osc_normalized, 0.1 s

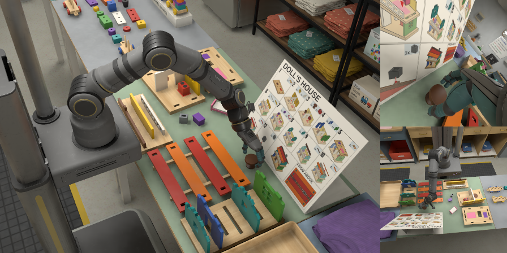R 509 -235 41, 0 0 -100, 14 -99 0, 56, tips 12 5 105, 20 73 106, 5 73 105. Base. Camera -93 -981 1103, 32 64 -70, 90 -45 0

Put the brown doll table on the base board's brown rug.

[0.000, 0.000, 0.000, 0.006, -0.002, 0.000, -0.38, 0.000, 0.000, 0.000, 0.000, 0.000, 0.000, 0.000, 0.000, 0.000, 0.000, 0.000, 0.000]
